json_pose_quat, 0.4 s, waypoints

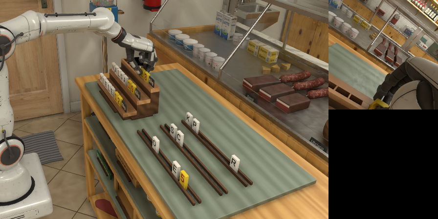R 654 199 178, 19 0 -98, 98 -5 19, 7, tips 21 50 176, 34 78 178, 9 79 178, -14 60 79, -31 60 72. Base. Camera 86 -1033 784, 42 75 -51, 89 -45 6
{"arm": {"position": [0.654, 0.199, 0.178], "rotation": [0.067, 0.720, 0.687, 0.071], "gripper": 0.007, "thumb": [0.021, 0.050, 0.176], "index": [0.034, 0.078, 0.178], "middle": [0.009, 0.079, 0.178], "ring": [-0.014, 0.060, 0.079], "little": [-0.031, 0.060, 0.072]}, "base": [0.000, 0.000, 0.000]}

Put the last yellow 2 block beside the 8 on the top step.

{"arm": {"rotation": [0.066, 0.720, 0.687, 0.071], "gripper": 0.016, "thumb": [0.021, 0.045, 0.177], "index": [0.034, 0.084, 0.178], "middle": [0.009, 0.085, 0.178], "ring": [-0.014, 0.060, 0.080], "little": [-0.031, 0.059, 0.073]}}
